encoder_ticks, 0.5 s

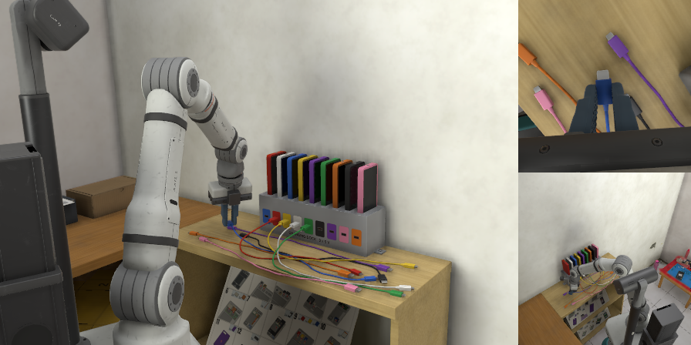R joints -44 18 110 13 41 -46, 410 389 45, 5 26 -97, 99 -16 1, 15. Torso joints 316. Camera -184 -921 532, 45 86 -24, 88 -47 -4
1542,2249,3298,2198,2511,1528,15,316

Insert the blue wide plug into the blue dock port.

1550,2236,3304,2114,2485,1828,0,316
